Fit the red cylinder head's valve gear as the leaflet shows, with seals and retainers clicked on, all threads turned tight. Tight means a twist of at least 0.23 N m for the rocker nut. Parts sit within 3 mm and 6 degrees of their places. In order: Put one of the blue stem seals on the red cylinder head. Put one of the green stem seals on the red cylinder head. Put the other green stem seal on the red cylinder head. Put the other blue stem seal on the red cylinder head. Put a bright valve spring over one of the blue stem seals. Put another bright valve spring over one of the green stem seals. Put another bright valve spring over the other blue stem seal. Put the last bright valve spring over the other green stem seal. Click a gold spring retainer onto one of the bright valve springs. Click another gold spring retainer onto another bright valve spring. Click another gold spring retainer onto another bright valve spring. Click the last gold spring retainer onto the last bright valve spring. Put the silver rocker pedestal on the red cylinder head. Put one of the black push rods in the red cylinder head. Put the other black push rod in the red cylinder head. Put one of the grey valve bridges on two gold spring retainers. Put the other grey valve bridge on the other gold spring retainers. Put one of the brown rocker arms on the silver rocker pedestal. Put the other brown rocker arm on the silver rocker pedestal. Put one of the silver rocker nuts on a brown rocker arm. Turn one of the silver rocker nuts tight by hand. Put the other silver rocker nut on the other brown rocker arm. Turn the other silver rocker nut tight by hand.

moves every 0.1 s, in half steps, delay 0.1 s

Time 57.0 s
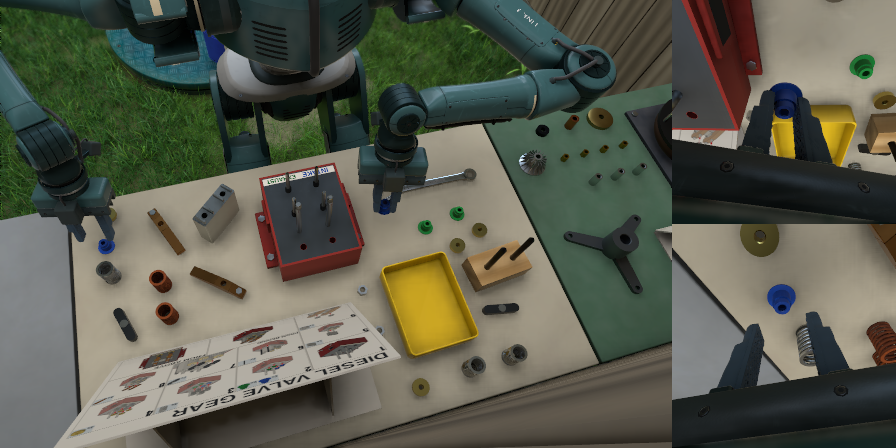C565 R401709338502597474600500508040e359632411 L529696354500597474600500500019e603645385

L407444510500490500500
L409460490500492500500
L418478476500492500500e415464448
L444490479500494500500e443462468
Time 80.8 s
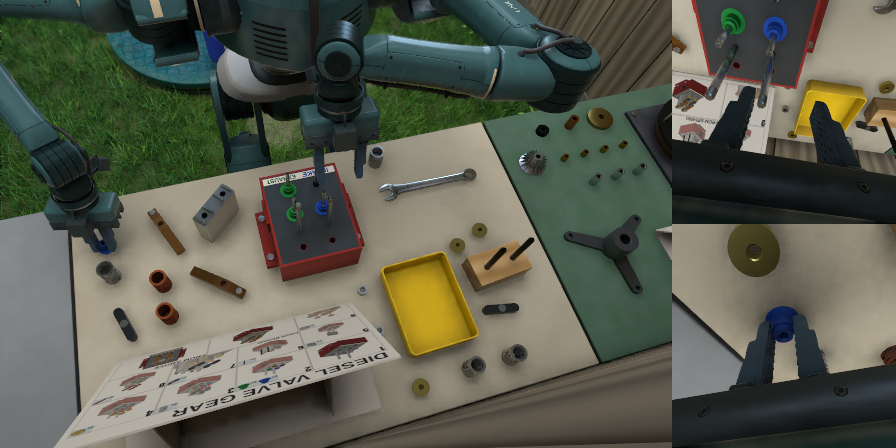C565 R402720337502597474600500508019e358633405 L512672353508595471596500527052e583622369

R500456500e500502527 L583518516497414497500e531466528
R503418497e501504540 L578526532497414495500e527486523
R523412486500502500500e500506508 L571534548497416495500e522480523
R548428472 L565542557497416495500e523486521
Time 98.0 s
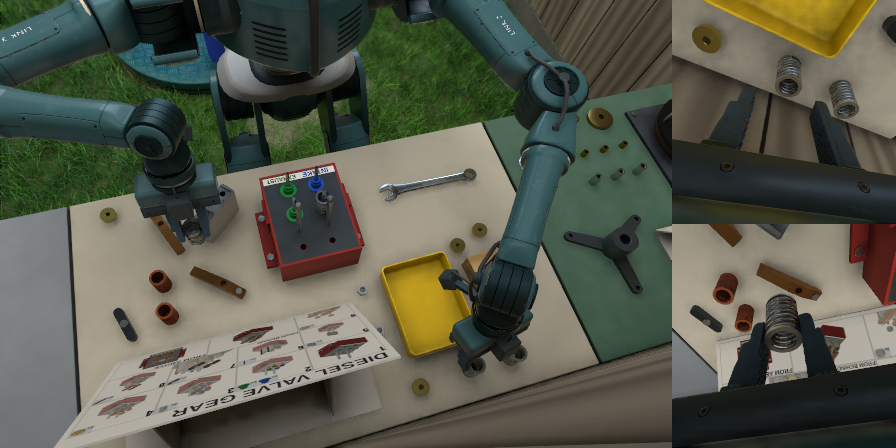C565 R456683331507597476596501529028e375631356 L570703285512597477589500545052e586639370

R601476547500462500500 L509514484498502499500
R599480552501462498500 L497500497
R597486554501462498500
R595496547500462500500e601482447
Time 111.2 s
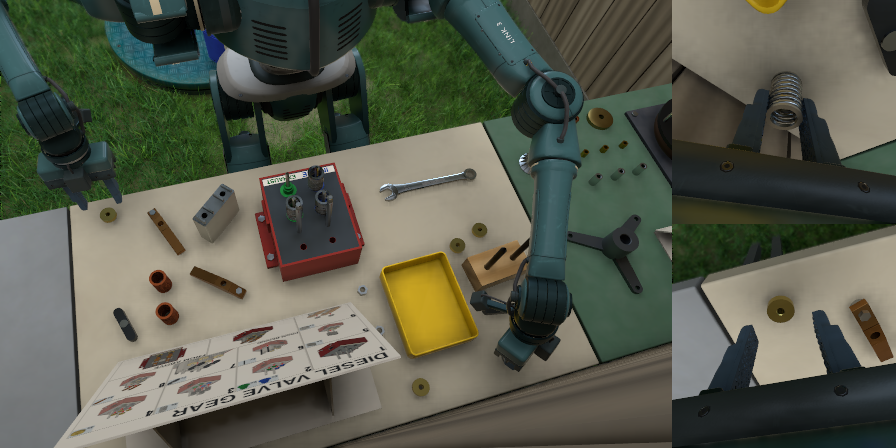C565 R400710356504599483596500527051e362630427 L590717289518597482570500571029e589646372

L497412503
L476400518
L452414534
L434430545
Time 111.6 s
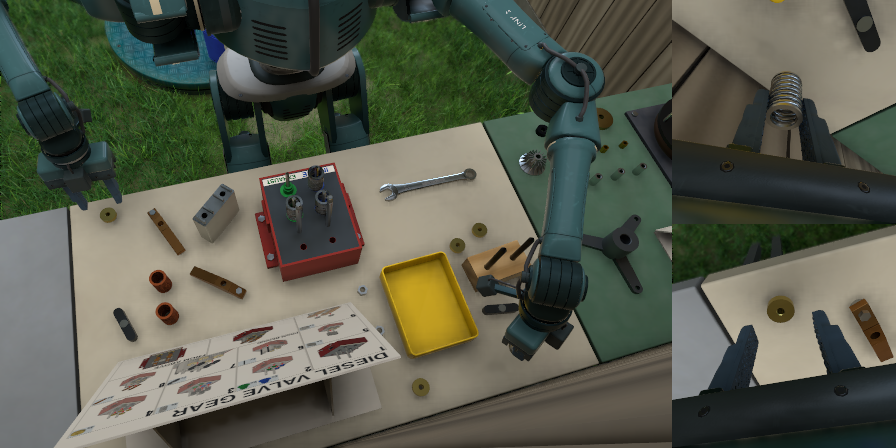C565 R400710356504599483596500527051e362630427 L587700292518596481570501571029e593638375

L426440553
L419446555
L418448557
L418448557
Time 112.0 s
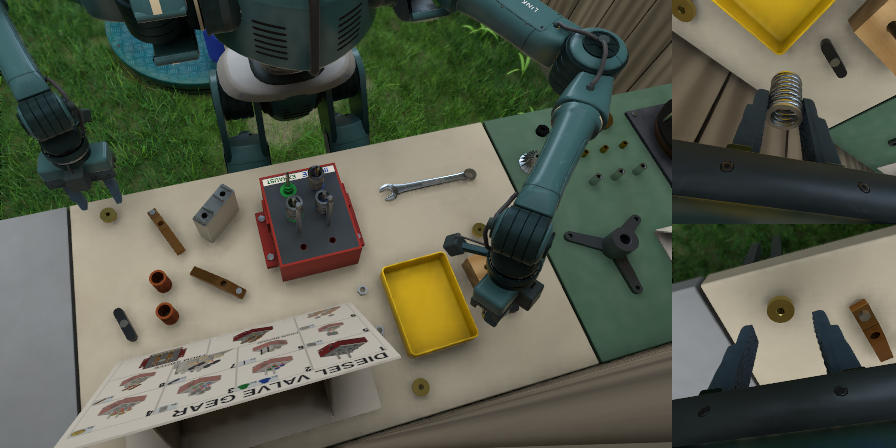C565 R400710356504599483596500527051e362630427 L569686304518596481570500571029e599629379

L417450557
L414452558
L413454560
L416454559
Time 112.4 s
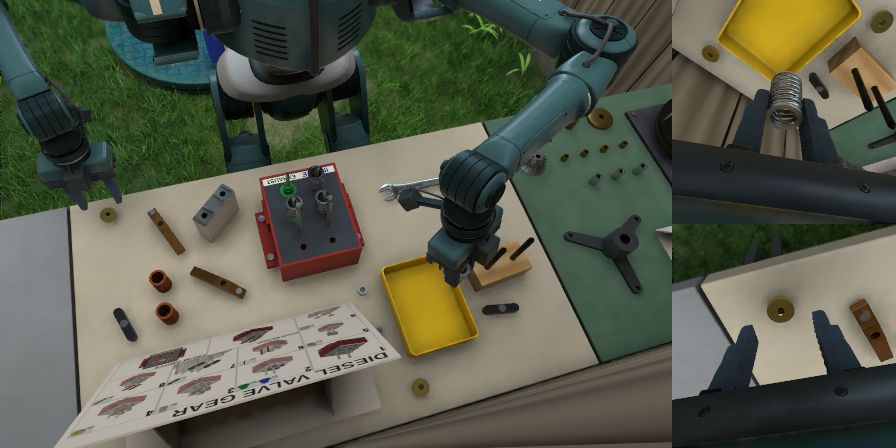C565 R400710356504599483596500527051e362630427 L554676315518596481570501571029e598625379

L414456558
L412460559
L411464561e459468477
L411468561e453468476
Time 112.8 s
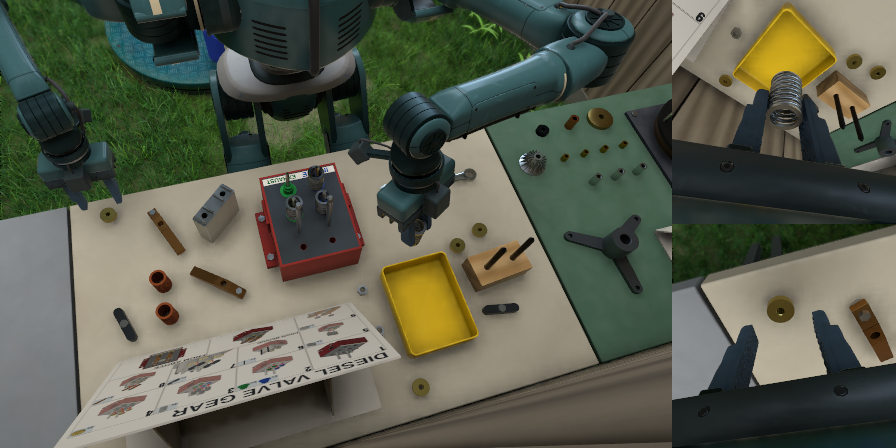C565 R400710356504599483596500527051e362630427 L536667328518596481570500571029e593620376

L410472563e447466476
L408482563e439452480
L408492563500500500500e433454480
L408506563
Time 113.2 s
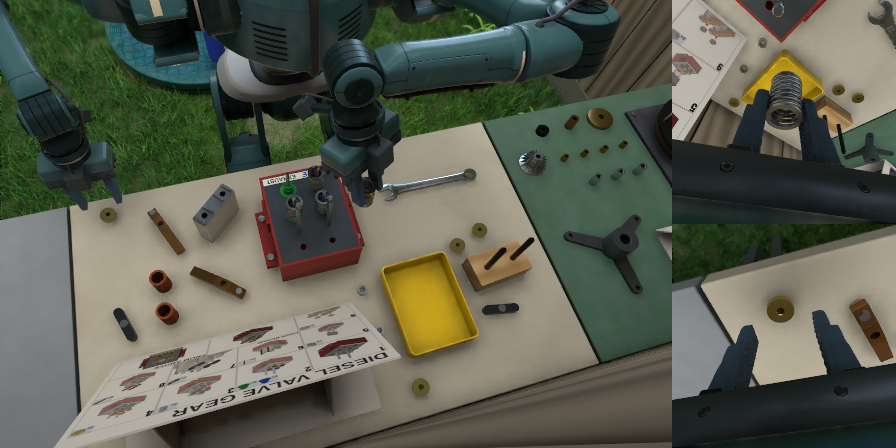C565 R400710356504599483596500527051e362630428 L517662342519596481570500571029e582611371

L411520561
L414538558
L419552555
L431560549
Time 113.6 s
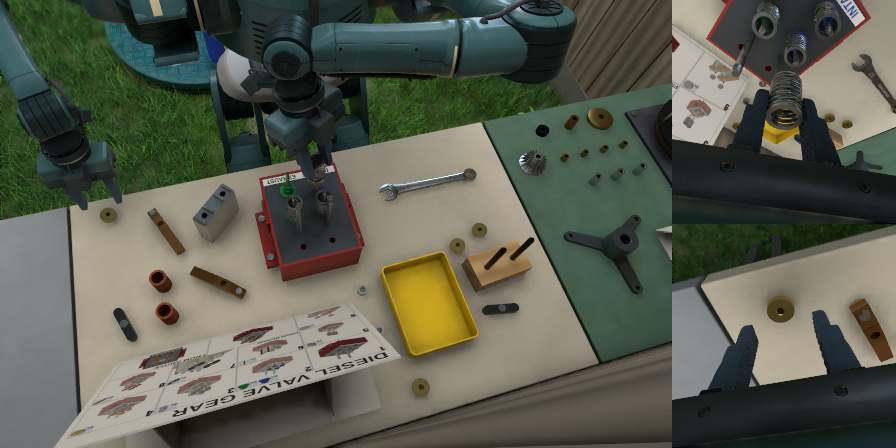C565 R400710356504599483596500527051e362630428 L498668355519596481570500571029e566608366

L442560539
L463544527
L481522513
L494508505
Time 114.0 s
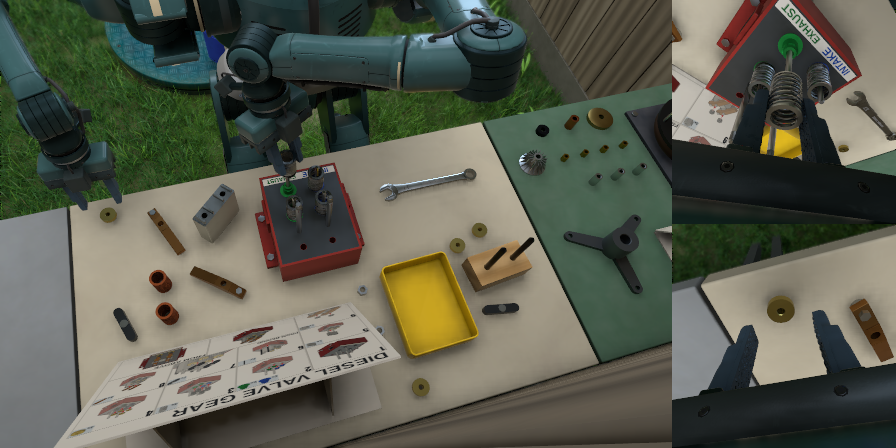C565 R400710356504599483596500527051e362630428 L488678362519596481570500571029e552613362

hold
hold
hold
L502518499
L503536497
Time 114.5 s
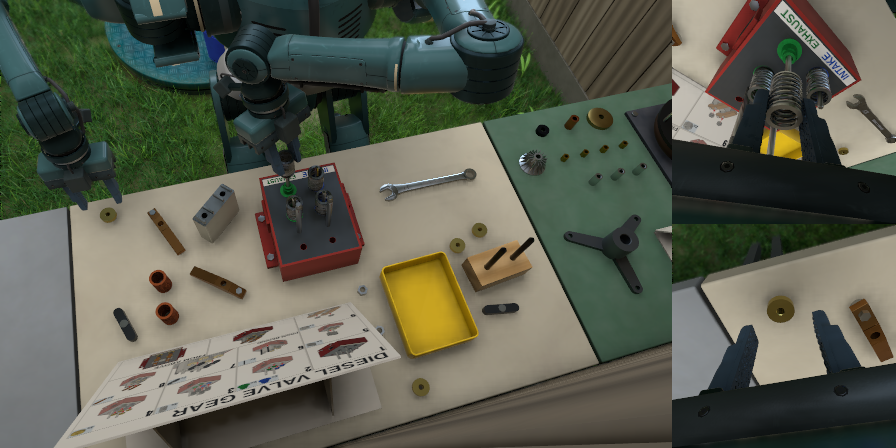C565 R400710356504599483596500527051e362630428 L488679362518597482570500571029e551613361

L503550497
L501556498
L500550500
L500540500
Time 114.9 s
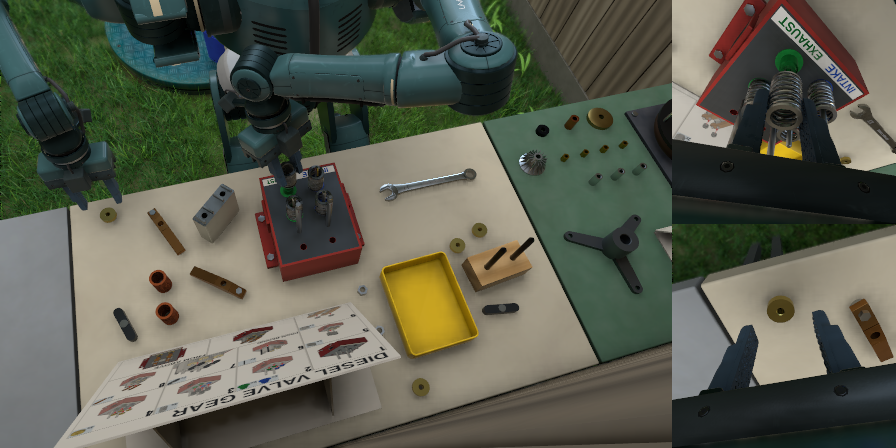C565 R400710356504599483596500527051e362630428 L488689362518597482570500571029e551618360

L500532500
L499528502
L500530500
hold
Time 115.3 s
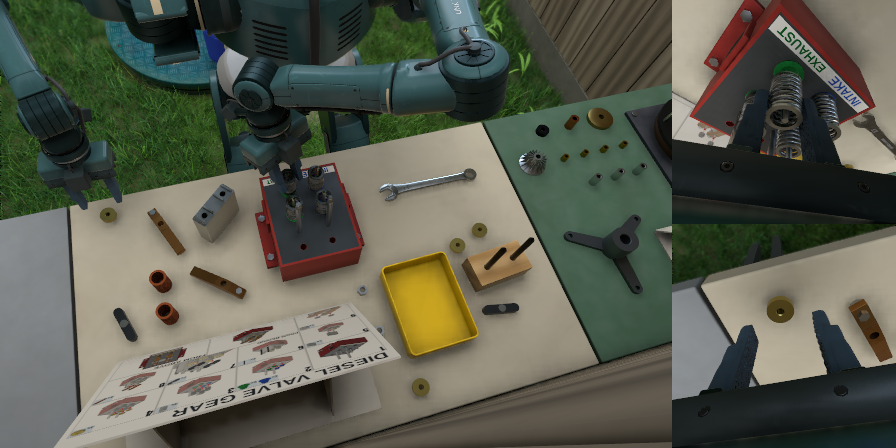C565 R400709357504598483596500527051e362630428 L488693362518596481570501571029e550620360

hold
hold
L499504504
L499480504
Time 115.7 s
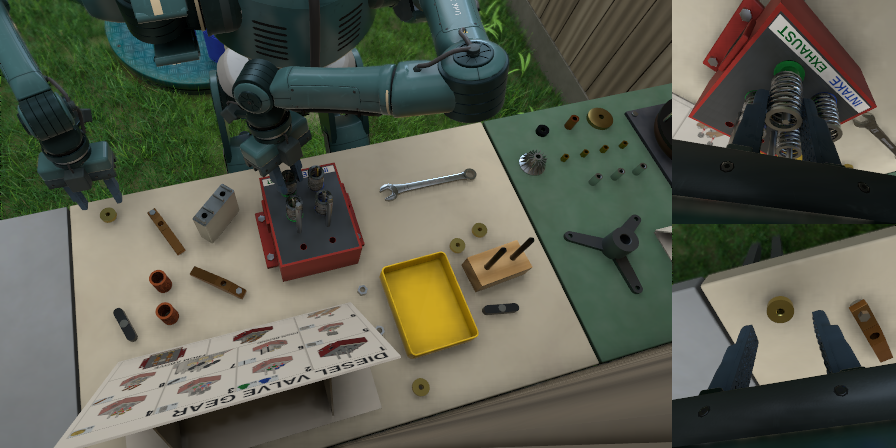C565 R400710356504599483596500527051e362630427 L488694362519596481570500571029e550621360

L499458502
L499444502
L500444500
L500448500
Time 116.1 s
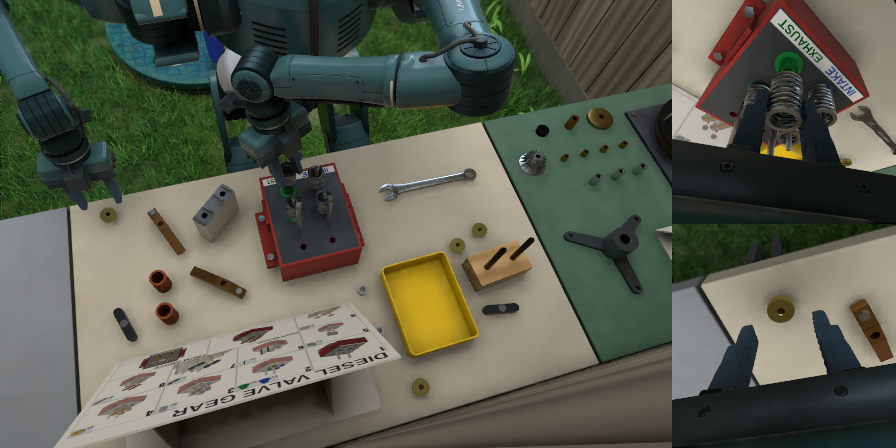C565 R400710356504599483596500527051e362630428 L488687362518597481570501571029e551617361

L500466500
hold
hold
hold
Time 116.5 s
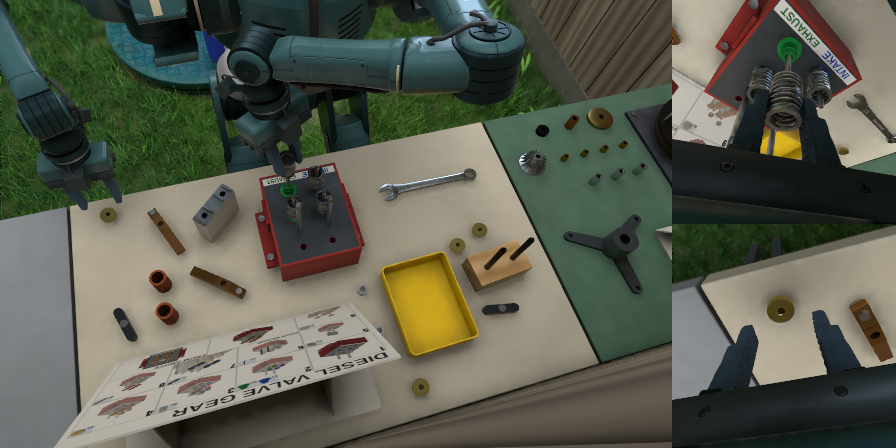C565 R400710356504599483596500527051e362630428 L488679362518597482570500571029e552614361

hold
L498498501495500496500
L498498501492500493500
L498498501493500494500
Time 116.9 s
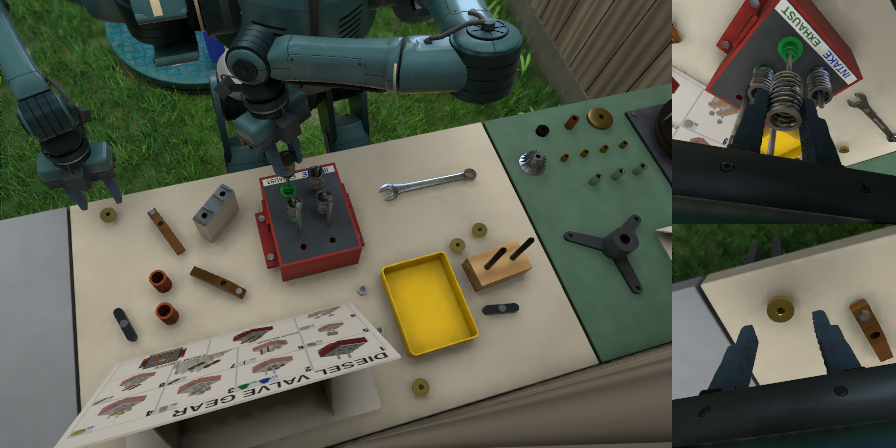C565 R400710356504599483596500527051e362630428 L488679362520596479570501571029e551613362

hold
hold
L502518501
L502538501
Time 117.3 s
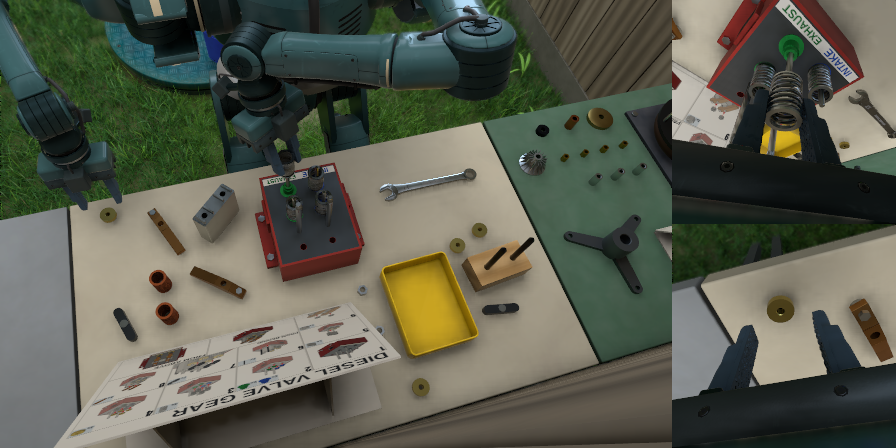C565 R400710356504599483596500527051e362630428 L488679362522595478570501571029e549612362

L502552501
L501556498
L500550500
L500540500500500500500
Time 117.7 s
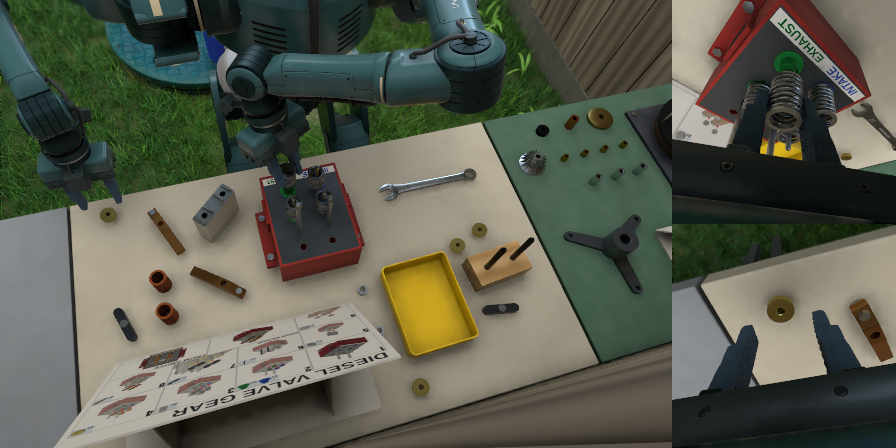C565 R400710356504599483596500527051e362630428 L488690362522595478570501571029e548617360

L500532500
L500526500
L500514500
hold
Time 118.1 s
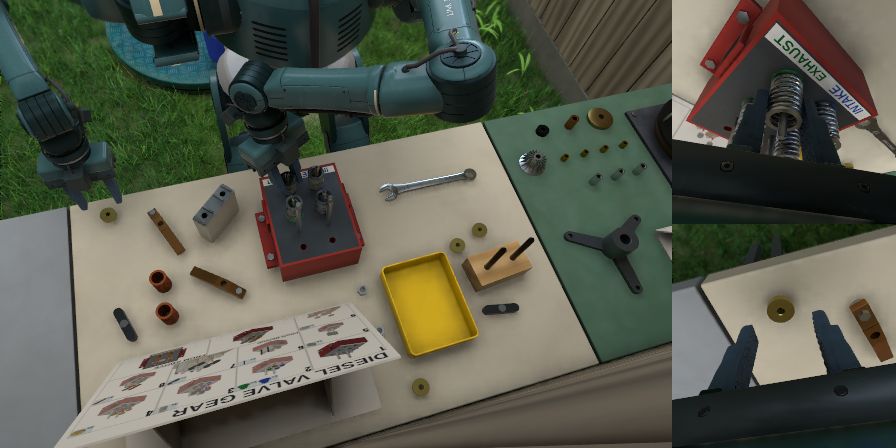C565 R400710356504599483596500527051e362630428 L488696362522595478570501571029e546621360

L500504500
hold
L500504500502500501510
hold
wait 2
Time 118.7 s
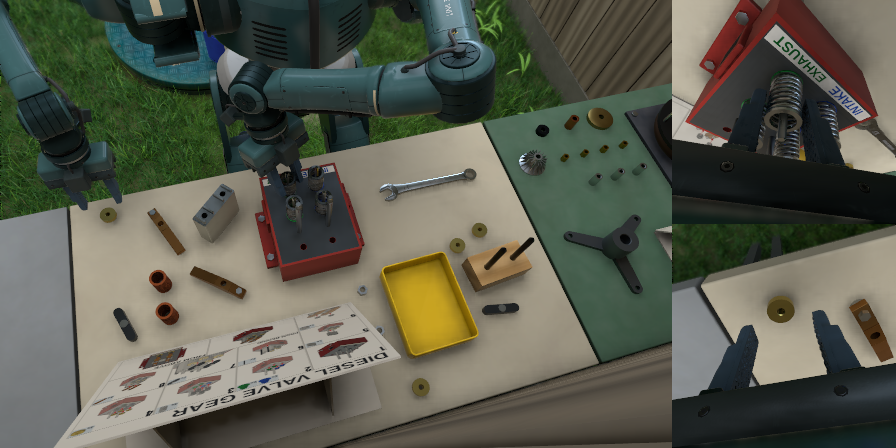C565 R400710356504599483596500527051e362630428 L488697362522595478570500571037e546621360

L500492500
L500454500
L501414498
L511398484500506500500
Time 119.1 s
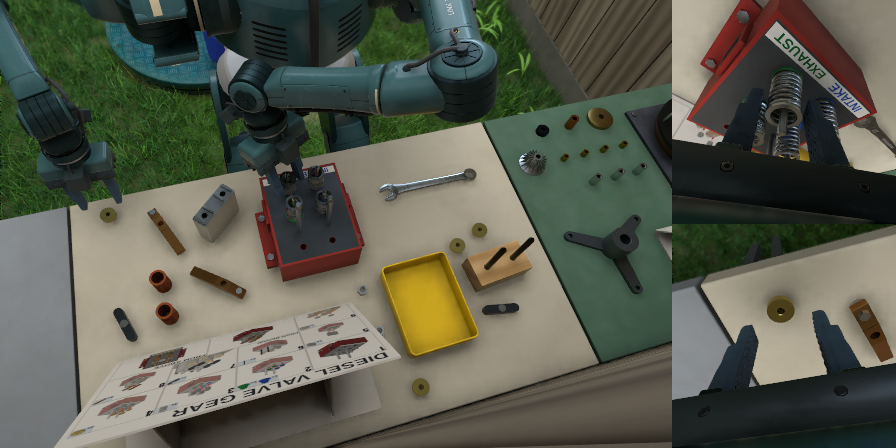C565 R400710356504599483596500527051e362630428 L488693362522595478570500571039e547619360

L522406467502514501513
L541428445503518503500
L558452432503518503500
L572476425502518501500
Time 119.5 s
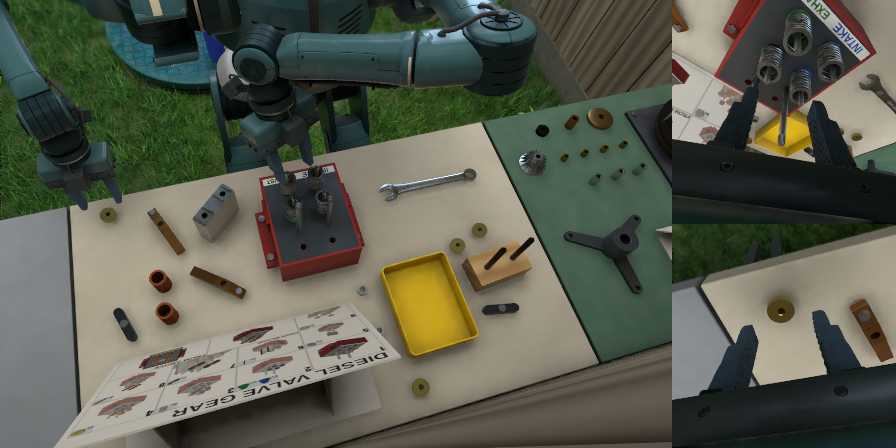C565 R400710356505599483596500527051e362630428 L494673354518596477577501564052e562610364

L580492428502520501500
L586508436504522501500
L592518444504522501500
L594528457504520501500
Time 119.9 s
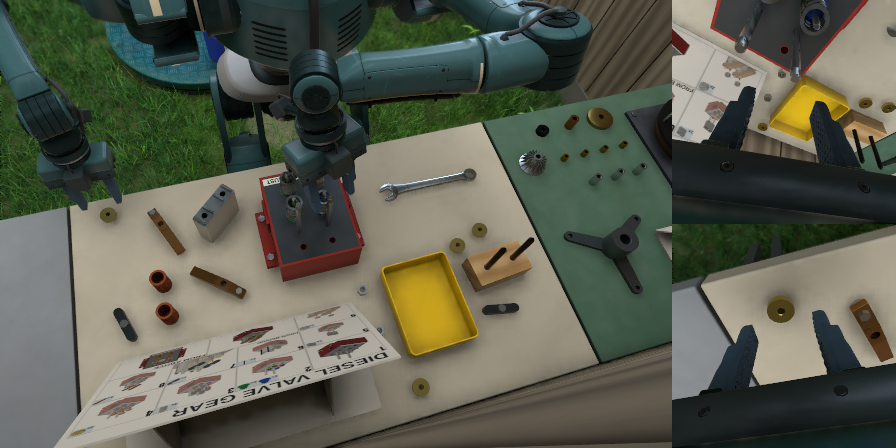C565 R400710356505599483596500527051e362630428 L509671340514596477584500554052e575613367

L596534470502520501500
L598542485502520501500e579528549
L597546497504520501500e579526557
L595550509504520501500
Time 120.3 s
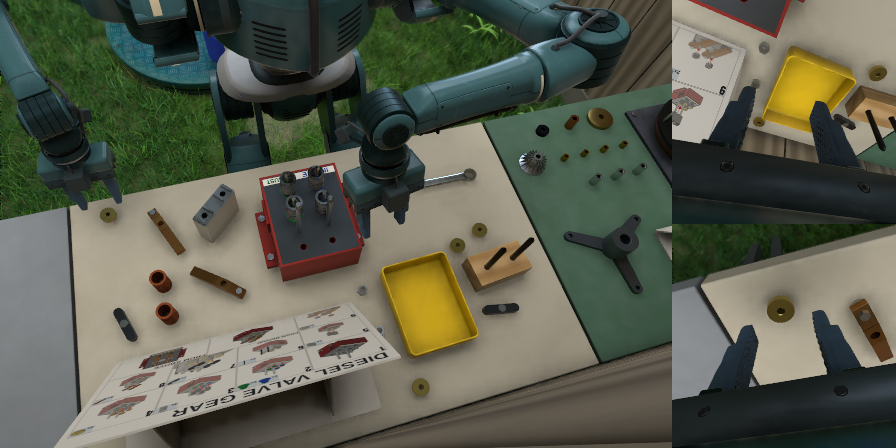C565 R400710356504599483596500527051e362630428 L532680333509597478592500539052e597621379

L594552521504520501500
L591552531502518501500
L589552537502518501500
L586552542504518499500
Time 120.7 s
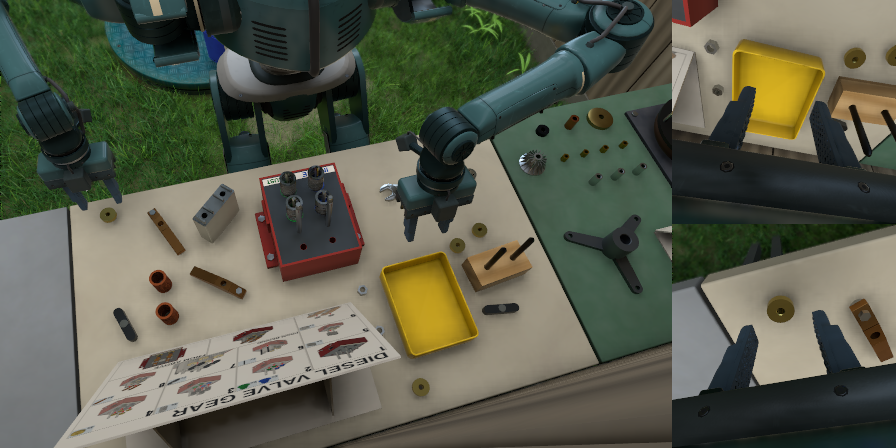C565 R400710356505599483596500527051e362630428 L550690337506598479596500526052e609626391

L584552546504518499500
L584552546502518499500
L583552543504516501500e529516584
L580552532504516501500e521512571
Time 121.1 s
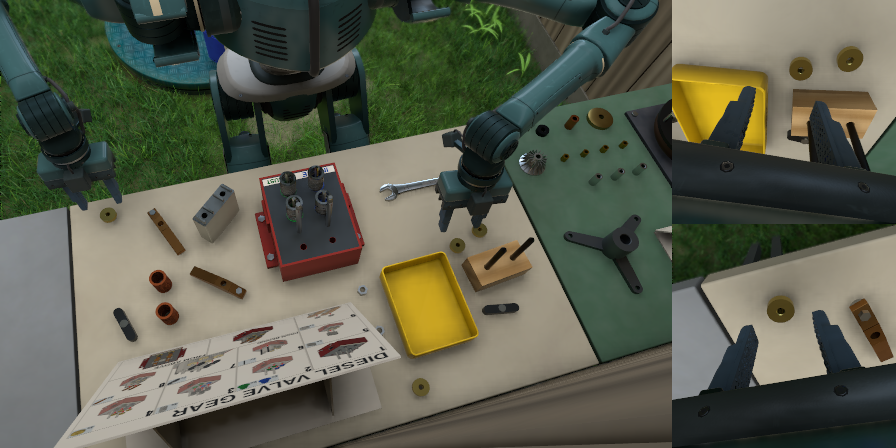C565 R400710356505599483596500527051e362630428 L568701346503598480599500513052e619632410

L575546520502516499500
L553530511502512499500
L527514506
L508504500500502500500
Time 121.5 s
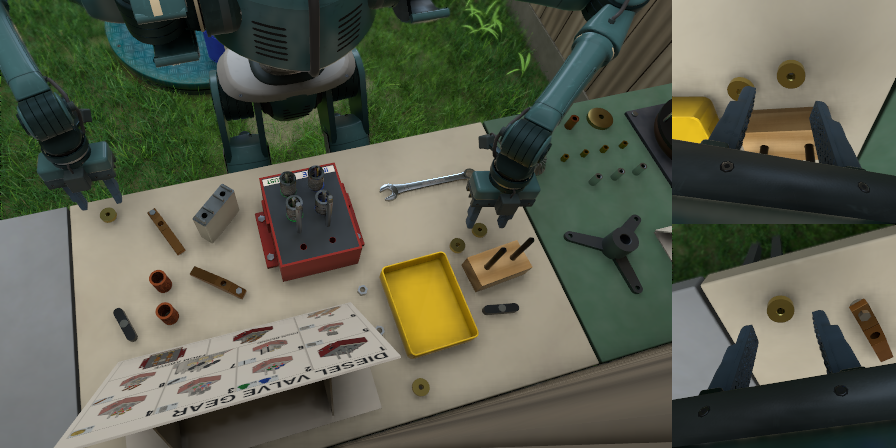C565 R400710356504599483596500527051e362630428 L583710352501598483600500502052e622635422

hold
L500500500
hold
L500504500
L498526501
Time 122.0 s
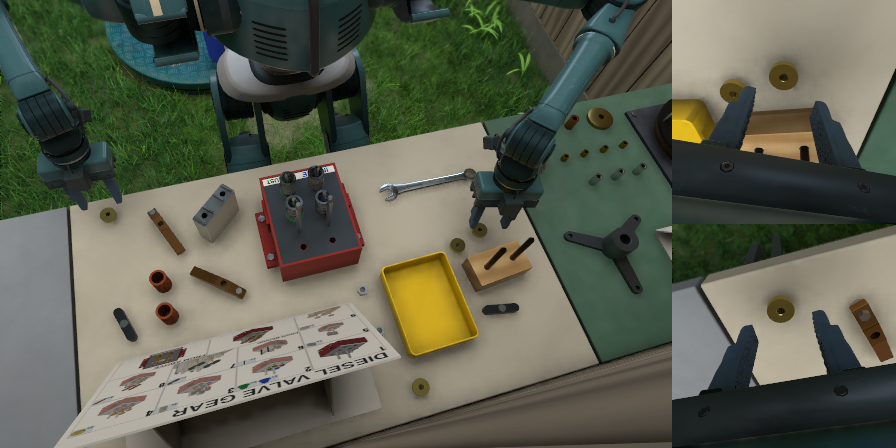C565 R400710356504599483596500527051e362630428 L584711352500598483600500501052e622635423

L494548505
L494550505
L499536502
L500518500
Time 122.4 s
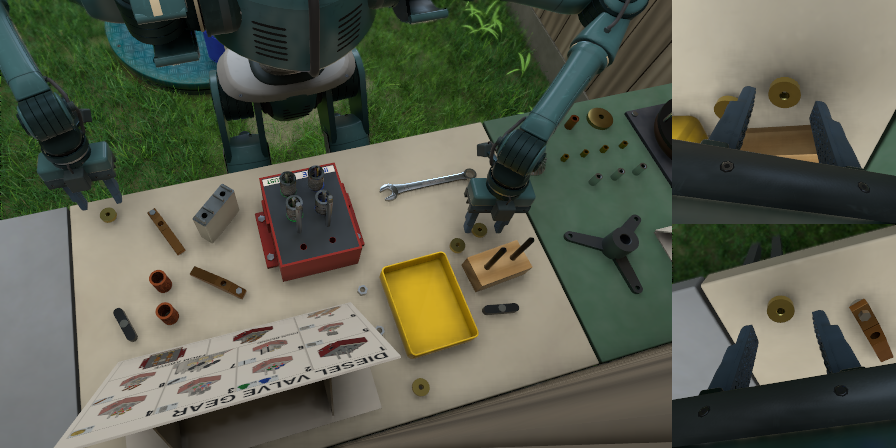C565 R400710356504599483596500527051e362630428 L583718352500598483600500501052e622637421

hold
hold
L500498500500500500466
hold
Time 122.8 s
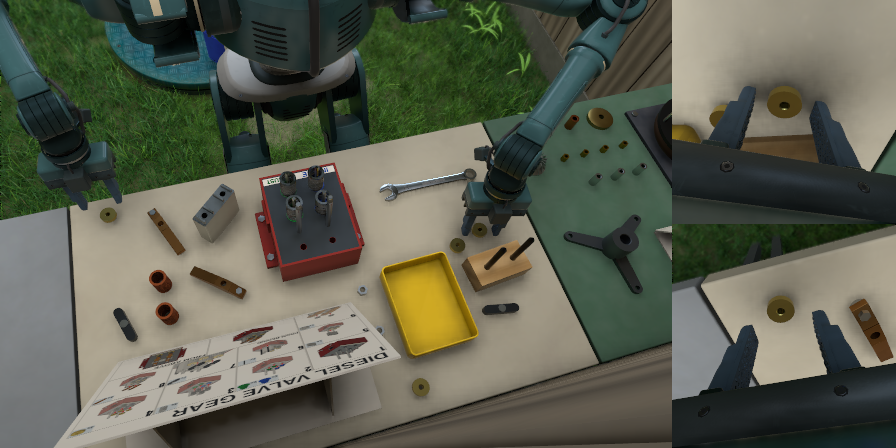C565 R400710356504599483596500527051e362630428 L583721352500598483600500501052e622638420

hold
hold
hold
hold
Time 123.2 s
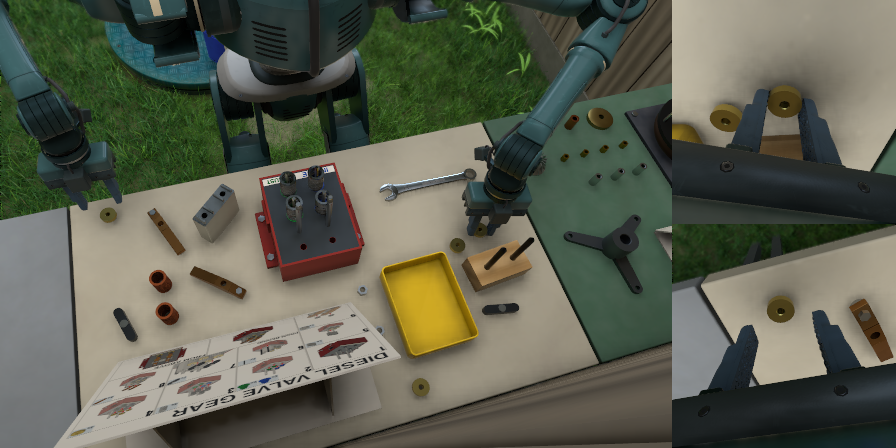C565 R400710356504599483596500527051e362630428 L583720352500598483600500501029e622638420

L500492500
L500452500
L495412503
L467406513
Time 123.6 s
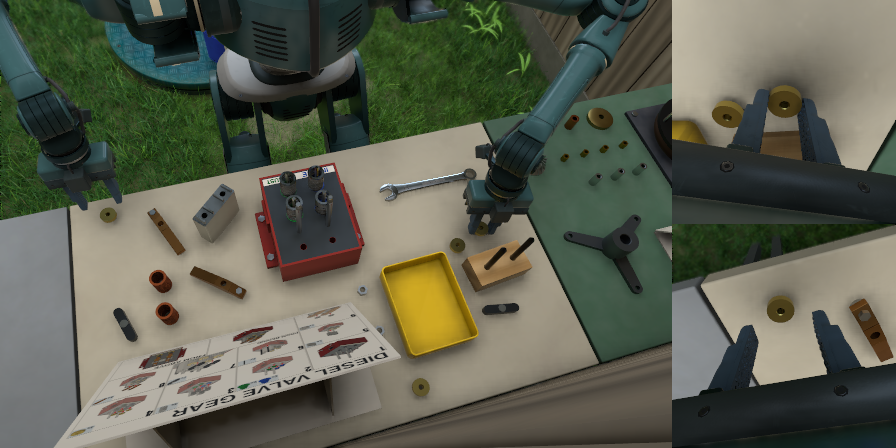C565 R400710356504599483596500527051e362630428 L583717352500598482600500501029e622637422

L435424522502498501500e497472489
L412444524502496501500e494474465
L400456522
L392464520500498500500
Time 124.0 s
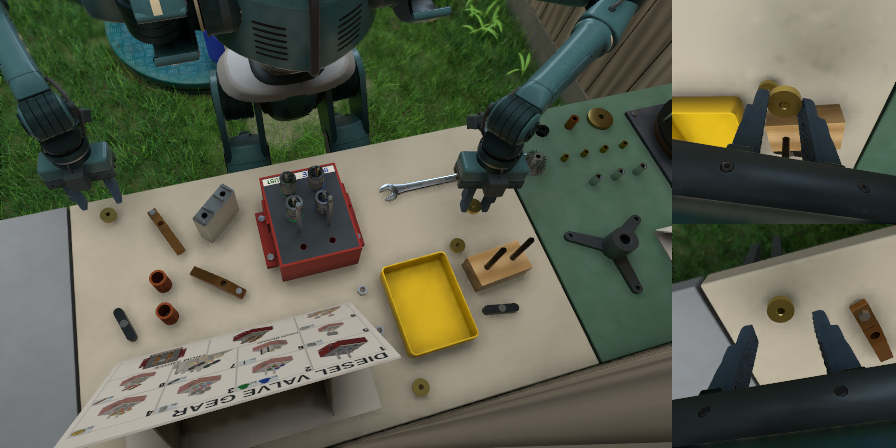C565 R400710356504599483596500527051e362630427 L569698357501598483600500503029e621631417

L390464513500496500500
L388466504
L388468498e442470393
L388468492499498502500
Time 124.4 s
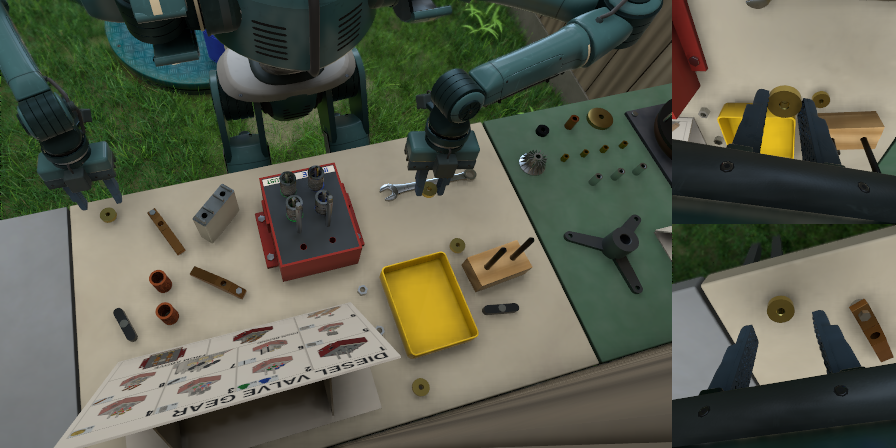C565 R400710356504599483596500527051e362630427 L548692359501598483600499505029e615628401

L389470486500496500500
L389472482502496501500
L390476478499496502500
L394482479
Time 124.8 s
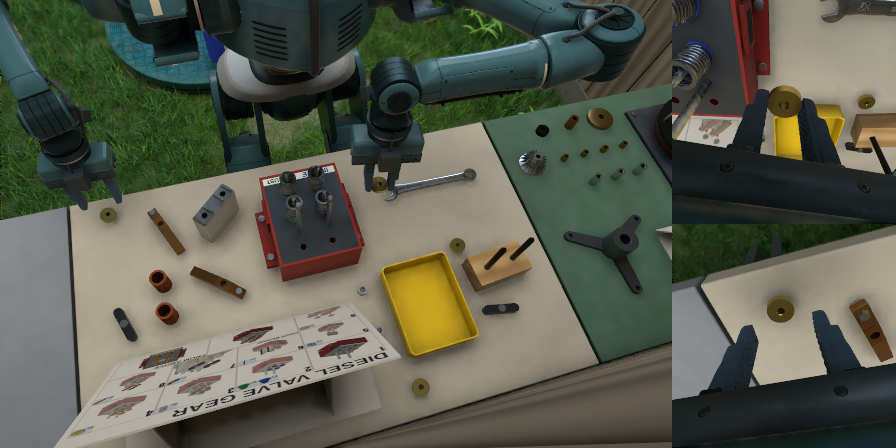C565 R400710356504599483596500527051e362630428 L525686357502599484600499507029e597622379

L405488484499498502500
L436494491
L468498497
L490500499
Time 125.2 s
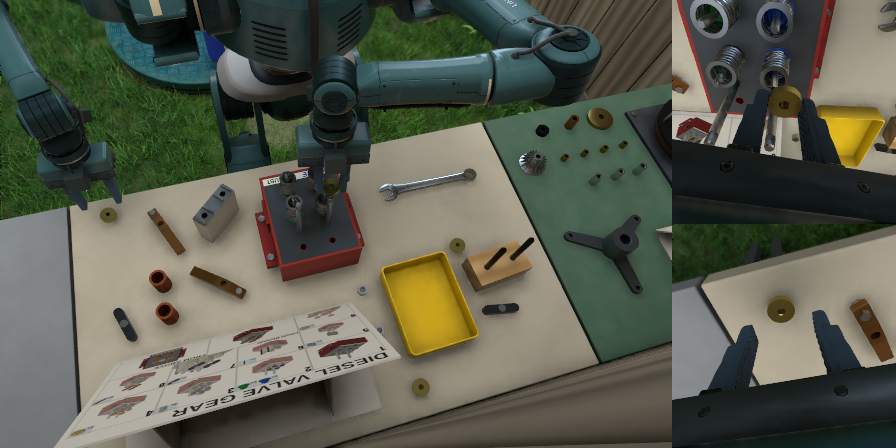C565 R400710356504599483596500527051e362630428 L505683354502599483600500509029e579620367

hold
hold
hold
L500506500
L498514499e494500498
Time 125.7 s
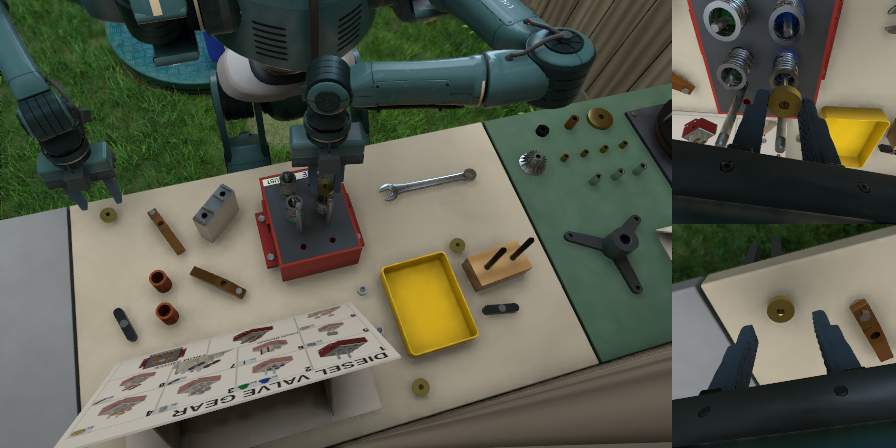C565 R400710356504599483596500527051e362630428 L504683354501599483600500509029e578620367

L498520499
L498520499
L500516500
hold
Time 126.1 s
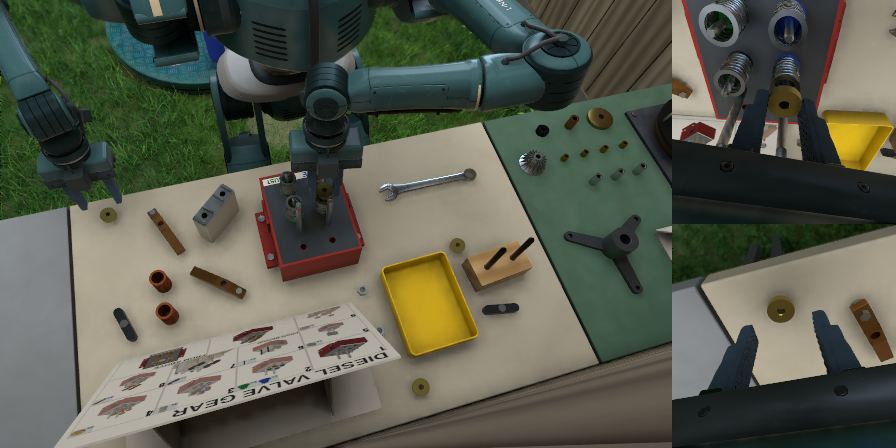C565 R400710356504599483596500527051e362630428 L504686353501599483600500509029e578622366

hold
hold
L500508500
L500516500
L500522500
